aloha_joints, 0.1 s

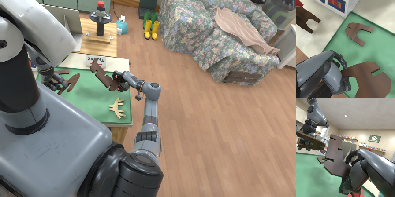R joints 40 3 -25 36 -74 64 94, 568 128 105, -18 64 -74, 27 76 59, 20, tips 16 20 108, 26 73 108, 6 40 68, -13 38 63. L joints 36 105 -73 122 -92 45 -42, 361 293 103, 25 -65 -72, 24 -68 69, 7, tips 16 -26 108, 25 -61 110, 6 -40 68, -13 -38 63. Torso joints 707. Base. Camera -33 -210 872, 63 14 -77, 48 -84 24
[0.621, 1.827, -1.271, 2.134, -1.599, 0.780, -0.740, 0.08, 0.016, -0.026, 0.108, 0.025, -0.061, 0.110, 0.006, -0.040, 0.068, -0.013, -0.038, 0.063, 0.696, 0.053, -0.438, 0.635, -1.294, 1.115, 1.639, 0.21, 0.016, 0.020, 0.108, 0.026, 0.073, 0.108, 0.006, 0.040, 0.068, -0.013, 0.038, 0.063, 0.707, 0.000, 0.000, 0.000]

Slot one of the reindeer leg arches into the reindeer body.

[0.605, 1.858, -1.276, 2.203, -1.588, 0.774, -0.745, 0.00, 0.019, -0.039, 0.102, 0.024, -0.043, 0.098, 0.006, -0.040, 0.068, -0.013, -0.038, 0.063, 0.693, 0.054, -0.439, 0.641, -1.296, 1.110, 1.642, 0.06, 0.019, 0.036, 0.103, 0.025, 0.057, 0.102, 0.006, 0.040, 0.069, -0.013, 0.038, 0.063, 0.707, 0.000, 0.000, 0.000]
